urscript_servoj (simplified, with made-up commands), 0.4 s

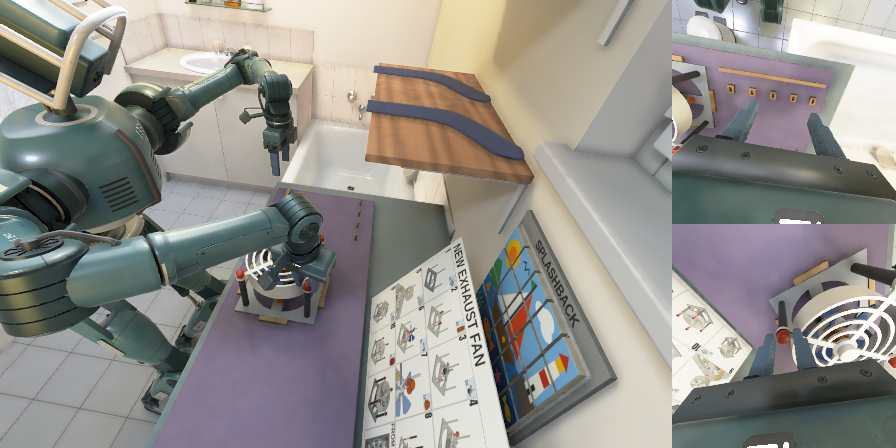R joints 112 30 -113 81 -64 73 150, 541 -127 142, 5 18 -98, -97 25 0, 25. L joints 115 57 -97 117 -72 97 -123, 386 231 189, 1 1 -100, 6 100 1, 70. Torso joints 326. Base. Camera 622 -532 675, -6 75 -66, 99 15 7
right: servoj([1.9592, 0.5162, -1.9697, 1.4160, -1.1154, 1.2758, 2.6120])
right: rq_move(196)
left: servoj([2.0126, 0.9882, -1.7015, 2.0382, -1.2591, 1.6846, -2.1541])
left: rq_move(93)
set_torso([0.326])
set_base([0.000, 0.000, 0.0000])

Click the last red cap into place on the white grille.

right: servoj([1.9996, 0.5300, -1.9566, 1.4263, -1.0963, 1.3254, 2.6159])
right: rq_move(104)
left: servoj([2.0127, 0.9883, -1.7014, 2.0391, -1.2592, 1.6845, -2.1531])
set_base([0.000, 0.000, -0.0001])
